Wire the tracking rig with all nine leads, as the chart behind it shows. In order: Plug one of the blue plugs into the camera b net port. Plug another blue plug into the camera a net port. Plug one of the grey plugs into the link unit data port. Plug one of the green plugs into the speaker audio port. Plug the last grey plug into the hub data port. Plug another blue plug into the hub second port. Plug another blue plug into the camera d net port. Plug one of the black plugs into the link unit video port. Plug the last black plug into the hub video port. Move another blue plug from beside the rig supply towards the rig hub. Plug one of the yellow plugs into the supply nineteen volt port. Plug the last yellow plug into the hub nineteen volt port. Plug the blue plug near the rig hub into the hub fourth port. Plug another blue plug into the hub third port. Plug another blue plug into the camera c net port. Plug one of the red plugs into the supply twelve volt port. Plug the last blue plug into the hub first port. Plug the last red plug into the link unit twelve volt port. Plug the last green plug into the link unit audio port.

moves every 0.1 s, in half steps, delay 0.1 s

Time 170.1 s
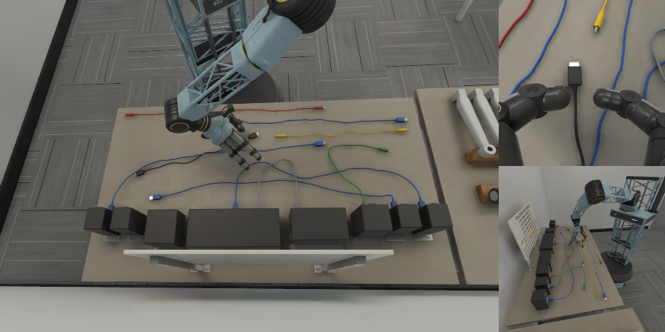C567 R478731375566574514530490405023t500476658i530623658m500522660r470624657e519608391

R513538509501500501500e510528501
R507534507e510528501
R503524503
R501516501
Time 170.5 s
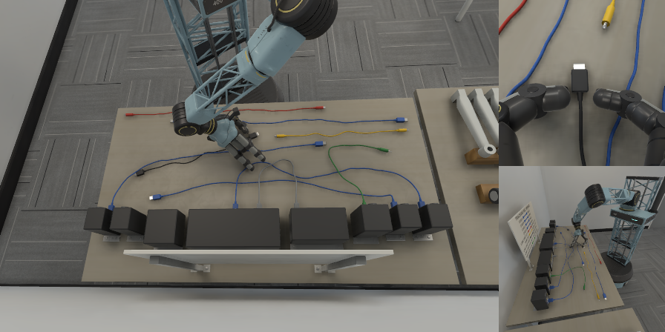C567 R481739377565574515531492405023t500476658i530623658m500522660r470624657e521613391

hold
Rr500499501
Rt500503500m500497500
Rt500504500m500495500
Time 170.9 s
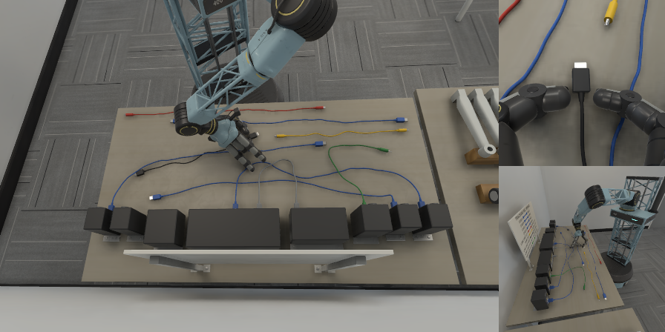C567 R481740378565574514531490405023t500476657i530623658m500522660r470626656e521614391

hold
Rt500503501m500495500
Rt500503501m500495500
Rt500503501m500495500
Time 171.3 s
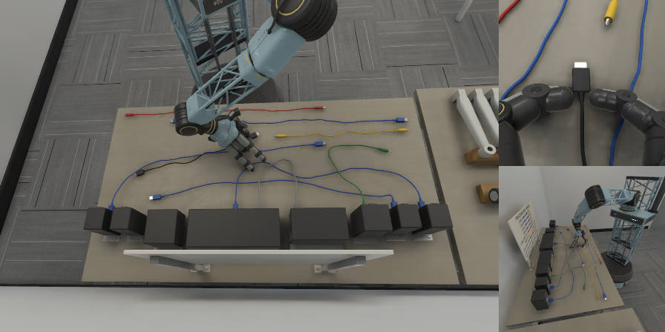C567 R481740378565574514531490405015t500480657i530623658m500517660r470626655e521614391

Rt500501499i500501499m500496498r500498502
Rt500507496i500498501m500486492r500495504
Rt500513492i500494505m500478486r500491508
Rt500515491i500492506m500475484r500492507
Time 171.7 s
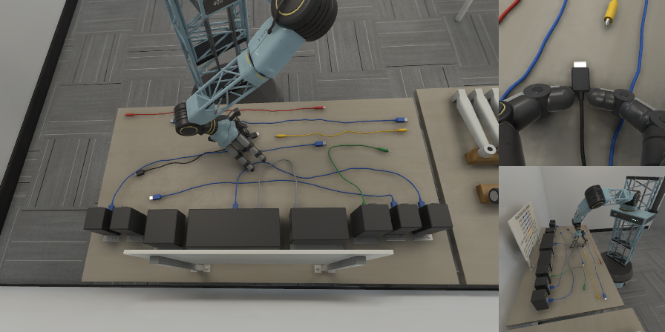C567 R481740378565574514531490405012t500480658i530620661m500516660r470626656e521614391

Ri500493505
Rt500516491i500495503r500491507
Ri500499501r500492507
Ri500501499r500493506
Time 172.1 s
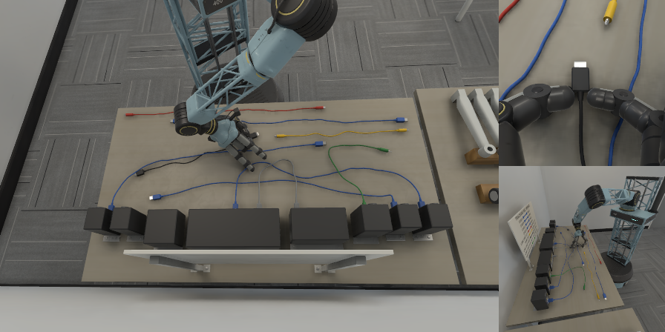C567 R481740377565574513531490405012t500480658i530607671m500516660r470625657e521614391

hold
hold
R501500501
R501496501
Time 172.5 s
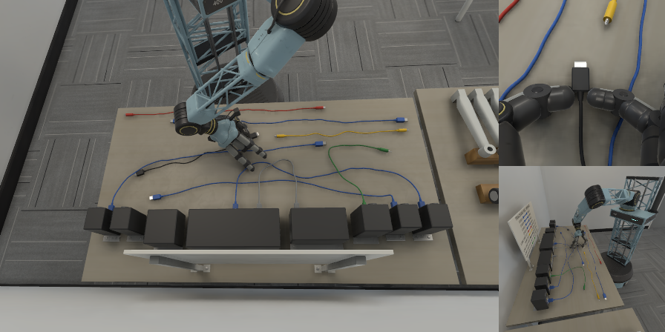C567 R481740377565574513531490405012t500480658i530603673m500515660r470625657e521614391

R501490501i500505497m500475484r500493506
R500486500r500493506
R501480501r500492506
R507474504t500515491m500476486r500492506e510482509
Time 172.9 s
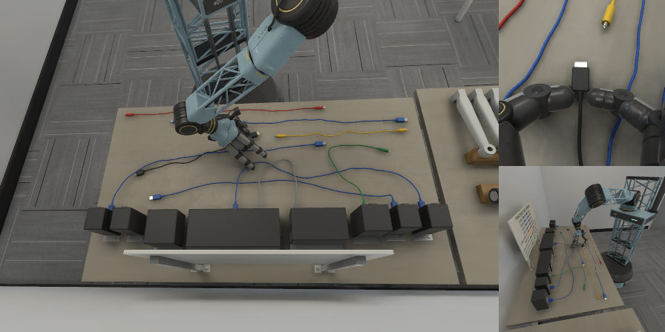C567 R481738377565574514531491405012t500480659i530605672m500515660r470619662e521612391

R528466511500504500500t500512494i500499500m500482490r500492506e528470522
R551462521500508500500t500509495m500487493r500492505e543456536
R565464529500510500500r500492505e545450543
R573468533500512500500i500496502r500493504e551448551
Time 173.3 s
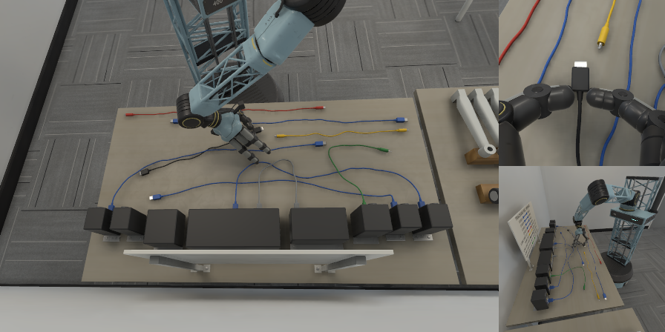C567 R487731380566574512528491404012t500480659i530605672m500515661r470610669e527605396

R576470532501514499500i500495503r500493504e551448554
R576470532501514499500i500495503m500486492r500494503e549448557
R577476531500514500500e547450561
R580482531500514500500r500497501e549452565
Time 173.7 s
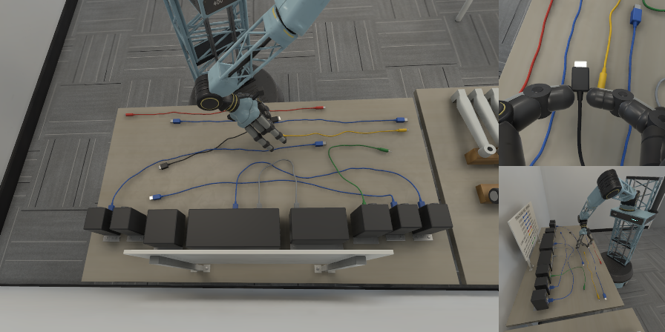C567 R506724388567574505516492402012t500480659i530601674m500515661r470600674e540591412

R583488531500516500500r500497501e544456565
R582490528500516500500t500509495m500487493r500496502e541458568
R582490528500516500500t500510494m500485491e541460571
R582490528500516500500t500512494m500482490e538460574
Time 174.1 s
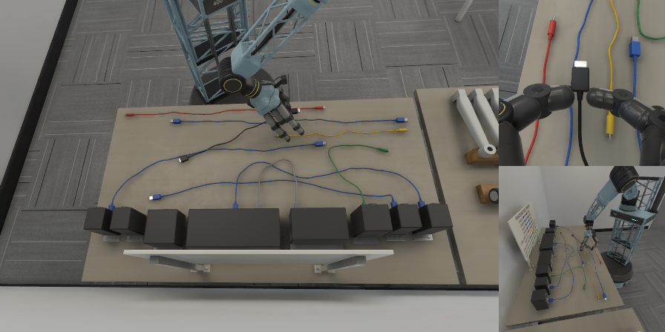C567 R524721394567574497504492400012t500480659i530600675m500515661r470596676e550582427

R582492525499516499500t500513492m500480488r500499500e536462574
R584494523499516499500t500515491m500478486
R585498519500516500500t500516490m500476484
R585502516500514500500t500517490m500475484
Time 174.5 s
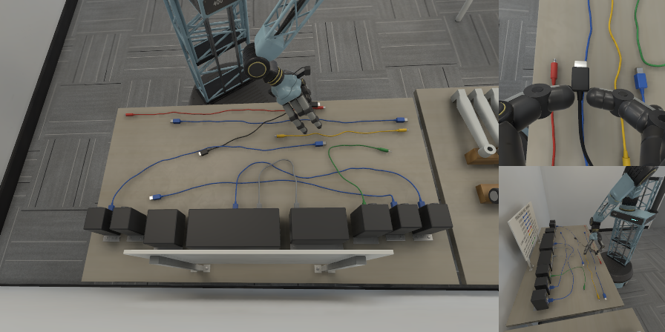C567 R540720399566574490494492401012t500480659i530600675m500515661r470594676e555576439

R579504514499510501500e527484569
R567504512499508501500e523490558
R547502510499506499500e513492536
R529502504499504499500
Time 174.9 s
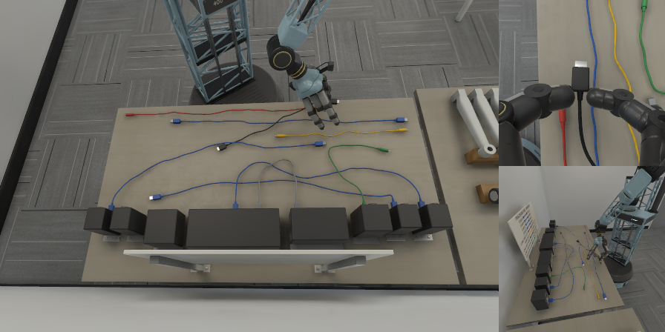C567 R557721402565575484485492401012t500480659i530600675m500515661r470595676e560571453

R513502501t500515490m500476485r500499500
R504500501t500512493i500498501m500481489r500497501
Rt500508495m500487493
Ri500499500r500499501
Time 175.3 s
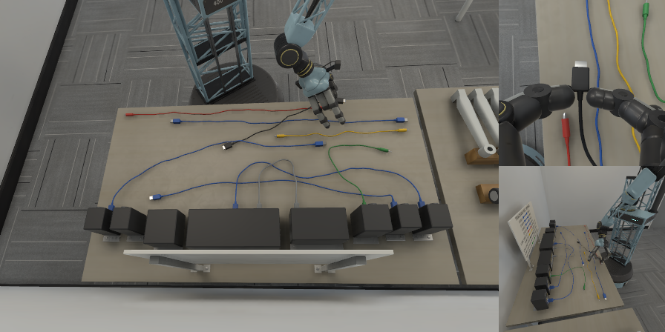C567 R561721403565574483484491402012t500480659i530599675m500515661r470593677e560571455

Rr500501500
hold
Ri500498501
hold
R499500501
hold
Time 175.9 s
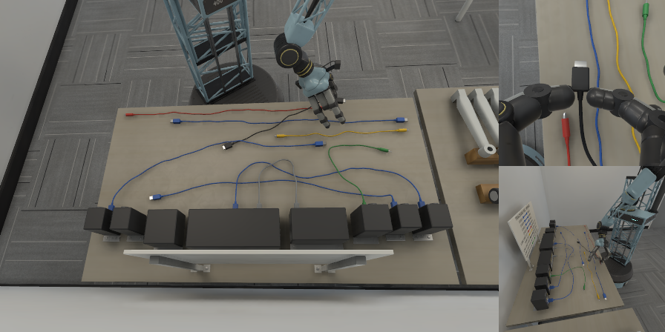C567 R561721403565574483484491402012t500480659i530597676m500515661r470593677e560571455

hold
hold
R499500483500506500500
R498498463500512500500
R496496438500522500500
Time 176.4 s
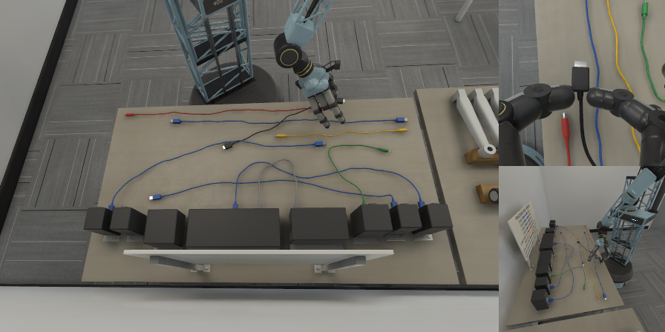C567 R561721401565574481482491402012t500480659i530596676m500515661r470593677e560571455

R494494417500532500500
R490496406501540499500t500509495m500485492r500501499
R487496406501544499500t500511494m500483490
R478496411500548500500t500512493m500481489
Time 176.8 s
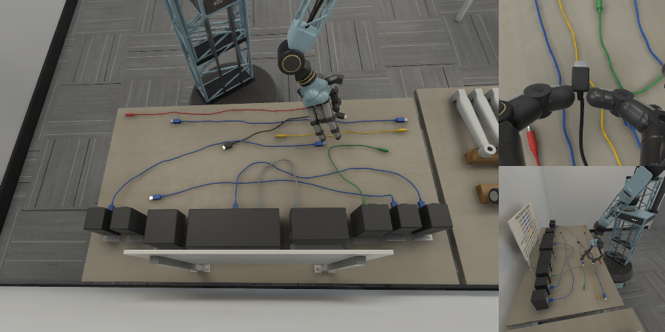C567 R560720384560574469461493408012t500480659i530596676m500515661r470593677e558570450

R468496415500550500500t500514492m500479487r500501500
R463498419500550500500t500515491m500476485
R460498419499550499500t500517490m500474483
R460498422499550499500e510514504
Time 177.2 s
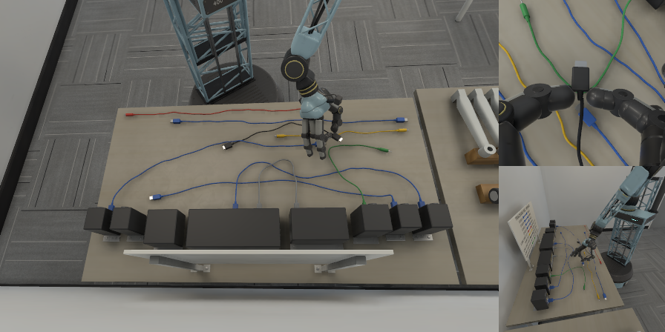C567 R553720365546574451431495428012t500480659i530596676m500515661r470595676e555569447

R460498422500550500500e530532521
R458500420499550501500e546552536
R460498419497550500500e549564535
R458498415497550500500e541568523
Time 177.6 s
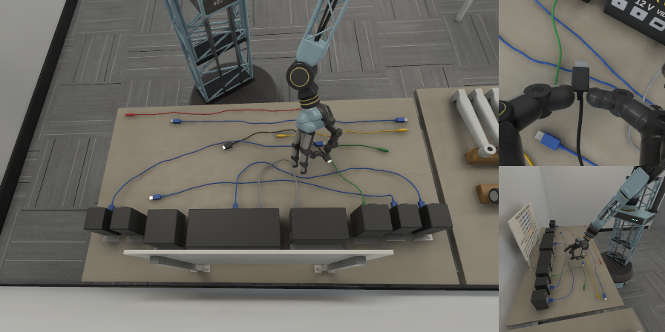C567 R544720347526574438410496458012t500480659i530596676m500515661r470595676e560575449

R456498410497548500500e532562509
R458504409497546500500e519564488
R461512409497540500500e513562477
R476534431497526500500e514578475
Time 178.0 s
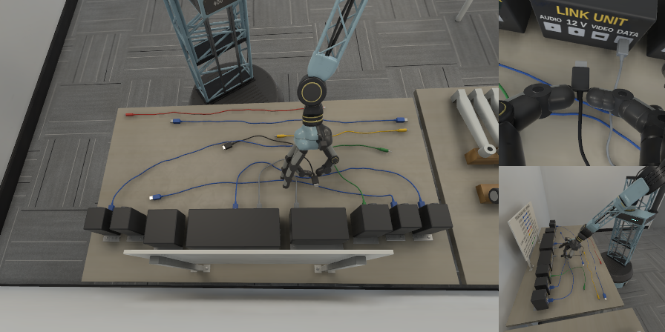C567 R535720328503574433400497492012t500480659i530596676m500515661r470595676e565587449

R490554457e520592486
R496550478e521586497
R498534487
R498516490497500500500t500516490i500499500m500477485r500499500
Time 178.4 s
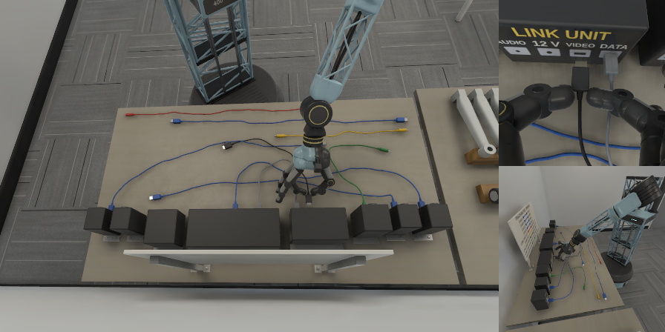C567 R531730316496573432400497503012t500480659i530596676m500515661r470595676e568605444

R498504490t500512492i500498500m500482489r500497501e506522502
R500500494t500509495i500497501m500487493r500497501e504512504
Rr500499501e501506501
Rr500501500
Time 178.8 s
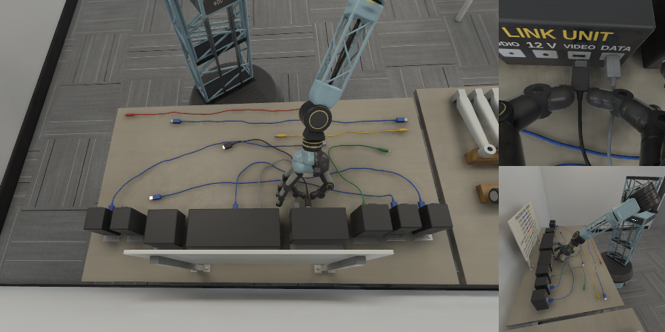C567 R531731315496573432400497503012t500480659i530594677m500515661r470592677e569607444

R500500500
Ri500501499r500501499
R500500497500498500500
R501498496500496497500
R500498494
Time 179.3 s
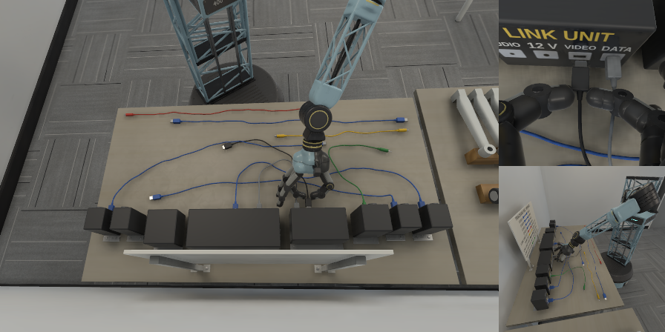C567 R531731314496573431400497503012t500480659i530593677m500515661r470593677e569608444

R500500494
R501500493
R501500493500502500500
R500500494
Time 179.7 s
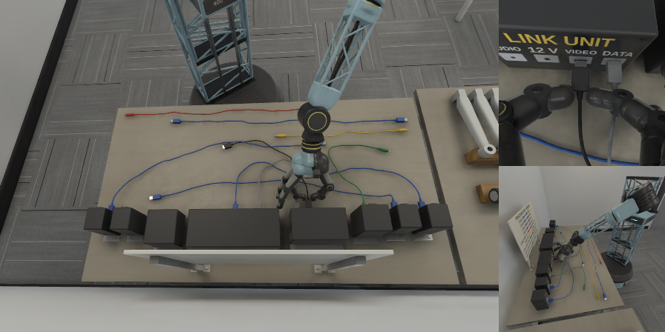C567 R531731313498573431400498502012t500480659i530594676m500515661r470594676e568608443

R500500494
Rt500510494m500486492r500501500
Rt500511493m500484491
Rt500513492m500481489
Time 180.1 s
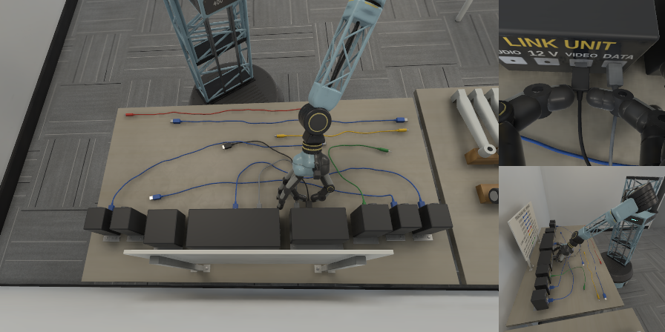C567 R531731312497573431400498502012t500480659i530594676m500515661r470594676e568608442

Rt500514491m500479487
Rt500516490m500477485
R499500499499502499500t500517489m500475484
R499500499496504499500e512524516
R500500497496502499500e514530518
R500500494499496499500m500474483e511532512
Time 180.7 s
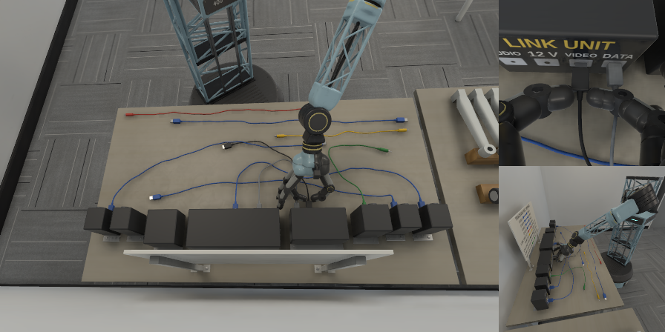C567 R531731312497571430400499504012t500480659i530594676m500515661r470595676e570611445

R498500490500494500500t500516490m500476485r500499500
R498500487500500500500t500518489m500474483
R499500486500506500500
R498500485500508500500r500501500
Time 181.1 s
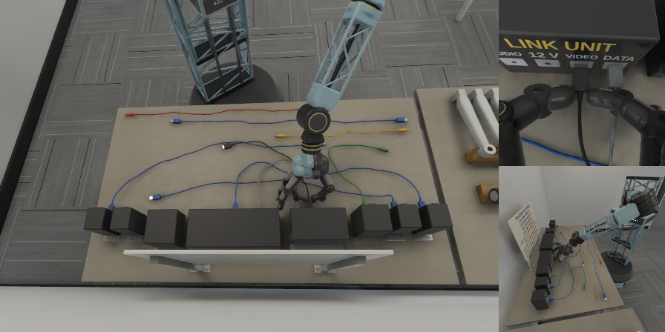C567 R532731312498571430400500503012t500480659i530594676m500515661r470594676e570612445

R496502483500510500500
R496504483500510500500
R495504485500510500500
R495502485499510501500
